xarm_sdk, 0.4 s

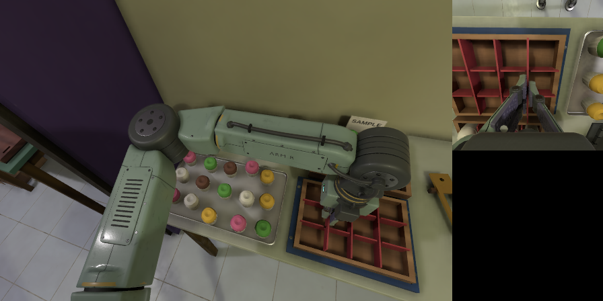R 591 -281 57, 0 0 -100, 0 100 0, 2. Base. Camera 381 -157 584, 50 27 -82, 31 -94 -12
arm.set_servo_cartesian([591.2, -281.5, 56.5, 179.7, 0.1, -179.8])
arm.set_gripper_position(14)
base.move(0.0, 0.0, 0.0)

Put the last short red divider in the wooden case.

arm.set_servo_cartesian([591.4, -281.2, 45.6, 179.7, 0.1, -179.8])
arm.set_gripper_position(0)
base.move(-0.1, 0.1, 0.0)
